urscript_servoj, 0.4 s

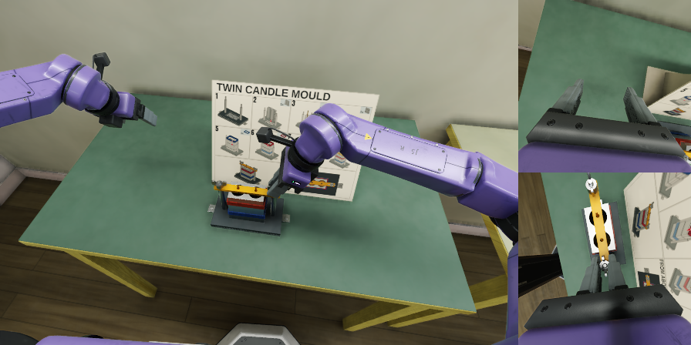R joints 80 38 98 111 63 87 -39, 448 -13 999, 3 38 -93, 100 -9 0, 17. L joints 140 58 32 102 80 53 20, 606 350 1055, 53 -3 -85, -6 -100 0, 74. Torso joints 789. Base. Camera 123 5 1496, 59 3 -80, 6 -100 0
servoj([1.3997, 0.6629, 1.7174, 1.9406, 1.1064, 1.5199, -0.6735]) # right
rq_move(210) # right
servoj([2.4401, 1.0107, 0.5599, 1.7772, 1.3914, 0.9286, 0.3483]) # left
rq_move(54) # left
set_torso([0.789])
set_base([0.000, 0.000, 0.0000])

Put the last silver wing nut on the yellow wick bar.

servoj([1.3906, 0.6724, 1.7141, 2.0313, 0.9298, 1.5218, -0.2137]) # right
rq_move(255) # right
servoj([2.4392, 1.0089, 0.5607, 1.7761, 1.3921, 0.9287, 0.3487]) # left
